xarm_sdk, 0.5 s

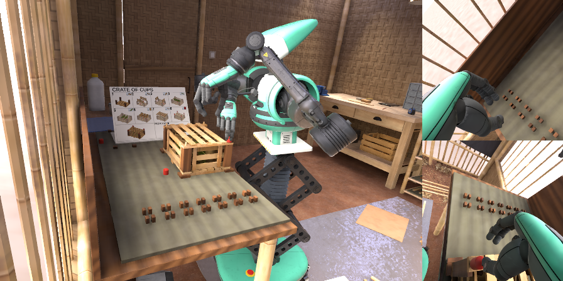R 263 146 179, 0 -1 -100, 22 98 -1, 30, tips 14 24 123, 24 69 126, 6 69 125, -10 40 65, -22 39 59. L 386 406 334, 0 1 -100, -100 1 0, 25, tips 15 -27 125, 23 -67 125, 7 -66 126, -10 -40 66, -21 -39 59. Base. Camera 507 1180 512, -15 -93 -32, -99 14 8
right.set_servo_cartesian([263.2, 145.7, 178.7, -179.5, 0.2, 167.2])
right.set_gripper_position(268)
right.move_thumb(13.7, 24.1, 123.3)
right.move_index(23.5, 69.5, 125.7)
right.move_middle(6.4, 69.4, 125.2)
right.move_ring(-9.8, 40.4, 65.5)
right.move_little(-21.6, 39.1, 59.3)
left.set_servo_cartesian([386.0, 405.5, 334.1, 179.9, 0.3, -90.4])
left.set_gripper_position(217)
left.move_thumb(14.8, -27.0, 124.8)
left.move_index(23.2, -66.7, 125.2)
left.move_middle(6.5, -66.3, 125.5)
left.move_ring(-10.1, -39.8, 66.1)
left.move_little(-21.1, -38.8, 59.4)
base.move(0.0, 0.0, 0.0)

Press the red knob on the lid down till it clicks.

right.set_servo_cartesian([264.3, 145.9, 177.9, -179.8, 0.0, 167.2])
right.set_gripper_position(261)
right.move_thumb(16.7, 24.3, 126.0)
right.move_index(23.5, 69.4, 125.8)
right.move_middle(6.3, 69.4, 125.2)
right.move_ring(-9.8, 40.5, 66.4)
right.move_little(-21.0, 38.9, 58.5)
left.set_servo_cartesian([387.8, 406.9, 333.3, 179.8, 0.3, -90.4])
left.set_gripper_position(216)
left.move_thumb(14.8, -27.1, 124.8)
left.move_index(23.2, -66.6, 125.2)
left.move_ring(-10.2, -39.9, 66.5)
left.move_little(-20.7, -38.8, 59.5)
